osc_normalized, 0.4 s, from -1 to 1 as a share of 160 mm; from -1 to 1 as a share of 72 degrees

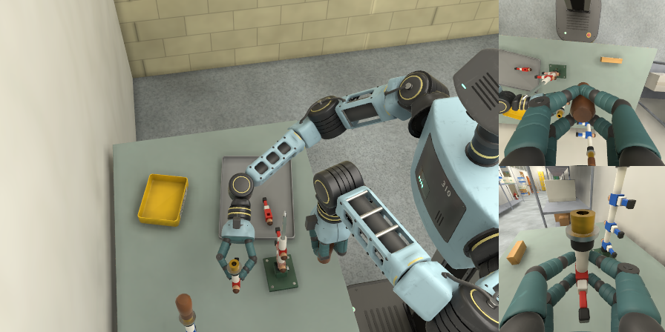R 557 -17 149, 21 92 -33, 98 -22 0, 12, tips 18 -14 130, 19 15 131, -19 14 130, -19 -14 131. L 379 73 395, 0 0 -100, -7 100 0, 0, tips 21 3 127, 19 -8 130, -19 -5 128, -19 6 129. Base. Camera 615 596 1403, -9 -60 -80, -99 17 -1

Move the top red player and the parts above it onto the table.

[0.027, 0.013, -0.476, -0.001, -0.001, -0.015, 1.00, 0.000, 0.000, 0.000, 0.000, 0.000, 0.000, 0.000, 0.000, 0.000, 0.000, 0.000, 0.000, 0.000, 0.000, 0.000, 0.000, 0.000, 0.000, 1.00, 0.000, 0.000, 0.000, 0.000, 0.000, 0.000, 0.000, 0.000, 0.000, 0.000, 0.000, 0.000, 0.000, 0.000, 0.000]
